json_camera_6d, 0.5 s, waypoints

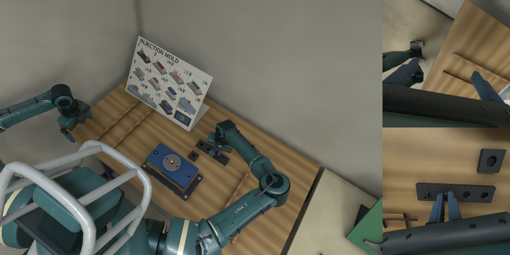R 118 112 1124, -7 52 85, -94 -33 12, 9. L -446 2 995, -7 52 85, 37 -78 51, 110. Base. Camera 1042, 7 -52 -85
{"right": {"position": [0.118, 0.112, 1.124], "rotation": [-0.343, 0.790, -0.508, -0.937, -0.328, 0.123], "gripper": 0.009}, "left": {"position": [-0.446, 0.002, 0.995], "rotation": [-0.927, -0.352, 0.133, 0.368, -0.779, 0.507], "gripper": 0.110}, "base": [0.000, 0.000, 0.000]}

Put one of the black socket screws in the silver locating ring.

{"right": {"position": [0.106, 0.097, 1.090], "rotation": [-0.348, 0.787, -0.510, -0.934, -0.335, 0.121], "gripper": 0.000}, "left": {"position": [-0.446, 0.002, 0.995], "rotation": [-0.928, -0.349, 0.134, 0.367, -0.781, 0.506], "gripper": 0.110}, "base": [0.000, 0.000, 0.000]}
